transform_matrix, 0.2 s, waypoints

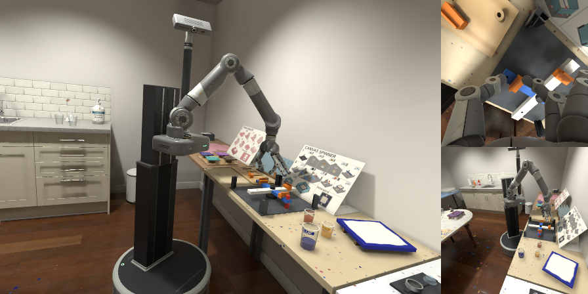R 468 307 122, 1 0 -100, 100 -4 1, 31, tips 0 -28 176, 30 123 158, 0 26 178, -30 121 160. Base. Camera 961 -1026 516, -51 83 -20, 84 54 10
matrix: 0.039 0.999 0.009 0.468 0.999 -0.039 -0.003 0.307 -0.003 0.009 -1.000 0.122; gripper: 0.031; thumb: 0.000 -0.028 0.176; index: 0.030 0.123 0.158; middle: 0.000 0.026 0.178; ring: -0.030 0.121 0.160
base: 0.000 0.000 0.000

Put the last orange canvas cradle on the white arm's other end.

matrix: 0.305 0.952 0.001 0.423 0.952 -0.305 0.001 0.348 0.001 0.001 -1.000 0.122; gripper: 0.032; index: 0.030 0.125 0.157; middle: 0.000 0.025 0.178; ring: -0.030 0.125 0.157
base: 0.000 0.000 -0.001
